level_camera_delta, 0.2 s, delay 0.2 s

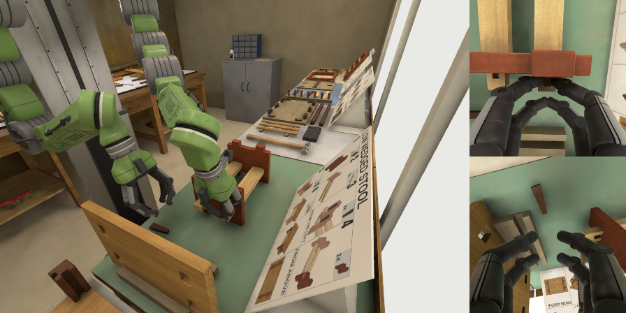R -208 372 388, 32 94 -13, 61 -9 79, 26, tips 19 -21 147, 18 21 146, -18 21 146, -18 -21 146. L -44 400 396, 12 97 23, 89 0 -46, 3, tips 18 8 146, 18 -11 145, -18 -4 145, -18 5 145. Base. Camera 485, -2 52 85, 100 4 0

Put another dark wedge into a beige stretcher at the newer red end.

R500500500500500500501t500500500i500500500m500500500r500501500 L500512500499500500497t500469480i500542470m500539469r500462469 B500500500
